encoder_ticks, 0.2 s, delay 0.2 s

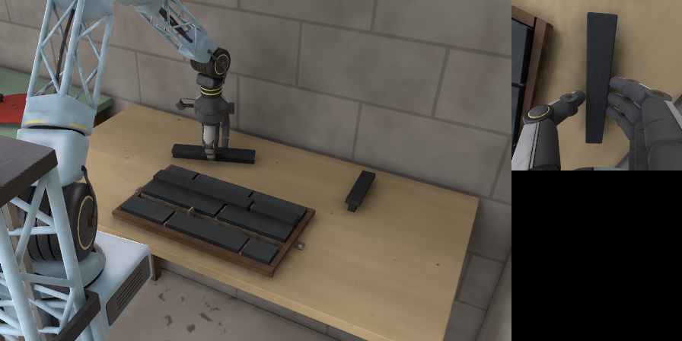R joints -19 42 -24 100 25 42 -33, 754 20 44, 4 1 -100, 96 26 4, 40, tips 0 -33 176, 30 30 178, 0 30 178, -30 30 178. Torso joints 438. Base. Camera -466 -561 836, 79 29 -54, 36 -93 2
1829,2521,1769,3183,2334,2526,1670,40,0,-33,176,30,30,178,0,30,178,-30,30,178,438,0,0,2048

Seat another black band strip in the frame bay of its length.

1829,2520,1769,3184,2334,2526,1669,21,0,-20,172,30,22,176,0,22,177,-30,22,176,438,0,0,2048
